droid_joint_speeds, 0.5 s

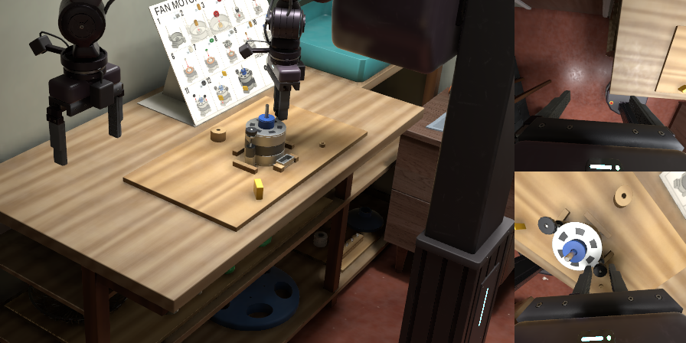R joints 52 49 -82 86 -65 -23 72, 437 -258 108, 0 0 -100, 75 -67 0, 31. L joints -38 127 8 115 -46 12 136, 401 369 294, 0 0 -100, 0 -100 0, 110. Torso joints 894. Base. Camera -478 1218 953, 47 -72 -50, -82 -57 6

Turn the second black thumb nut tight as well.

[0.26, 0.00, -0.37, 0.03, 0.12, 0.15, -1.95, 0.71, 0.00, 0.00, 0.00, 0.00, 0.00, 0.00, 0.00, 0.00, 0.000, 0.000, 0.000, 0.000]
